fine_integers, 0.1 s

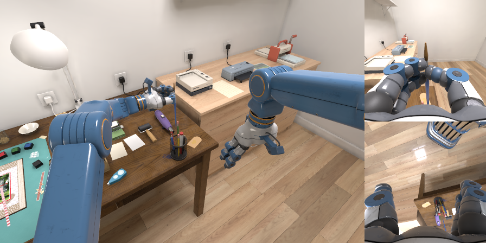R 478 -100 327, 0 0 -100, -41 91 0, 115, tips 0 -72 116, 15 70 117, -15 70 117. L 736 187 335, 67 -74 -3, -74 -67 5, 0, tips 0 11 108, 15 -7 111, -15 -8 111. Camera 65 16 748, 77 15 -62, 19 -98 0
47759,-10025,32656,6649,-30694,49,11460,0,-7165,11575,1525,7046,11743,-1525,7046,11743,73579,18721,33526,17567,-7247,16735,0,0,1063,10759,1501,-712,11115,-1522,-822,11147

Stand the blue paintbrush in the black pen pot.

47797,-10003,32644,6650,-30689,51,11460,0,-7162,11576,1525,7043,11744,-1525,7043,11744,73872,19074,29469,17621,-7191,16646,0,0,862,10617,1497,-450,10934,-1523,-581,11056
